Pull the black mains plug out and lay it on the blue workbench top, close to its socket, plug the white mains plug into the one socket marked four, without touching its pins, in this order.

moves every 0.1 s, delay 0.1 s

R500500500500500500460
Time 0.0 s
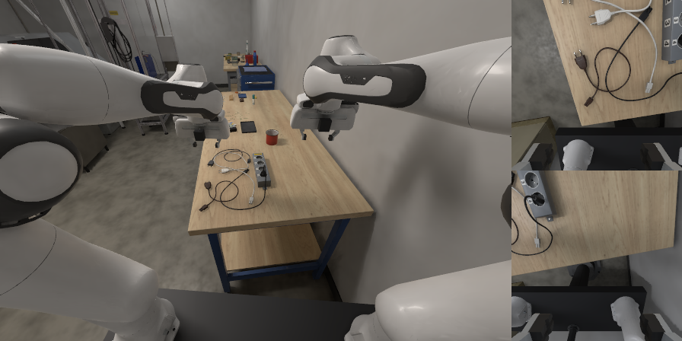C539 R554584396500600500600500494080e591534282 L450601412500600500600500494080e418534297

R495508505502496501460
R487520512506491503460
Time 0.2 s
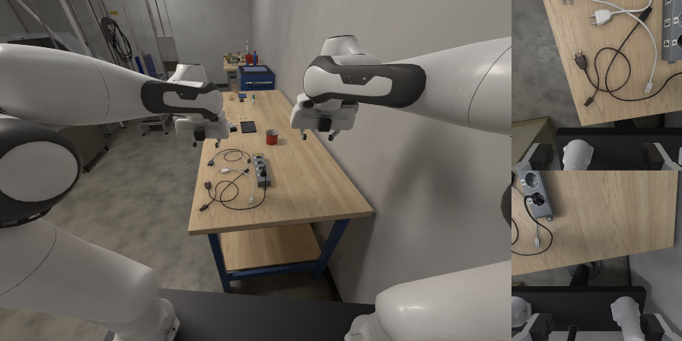C539 R553585397499600501600501497080e591534282 L450601412500600500600500494080e418534297

R482529517508488503500
R481531519509486504474
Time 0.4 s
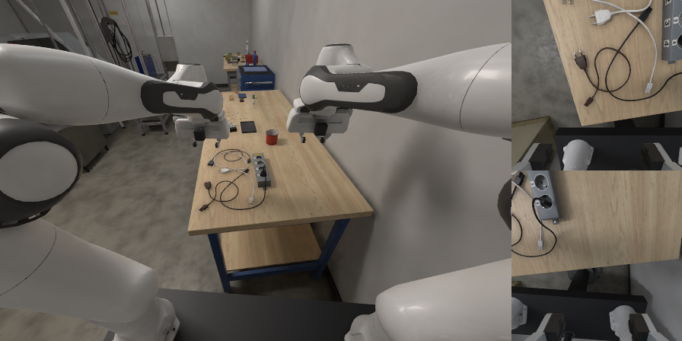C539 R550590400497600505600503503048e591534283 L450601412500600500600500494080e418534297

R481531519509486504500
R481531519510486504500
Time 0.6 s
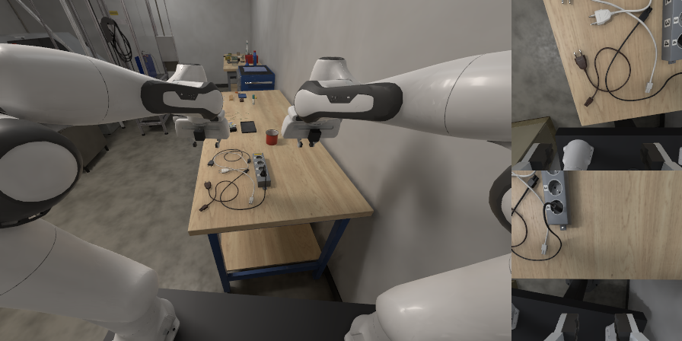C539 R546597404494599511599505515032e590534285 L450601412500600500600500494080e418534297

R480531518510486505500
R480531519510486505500
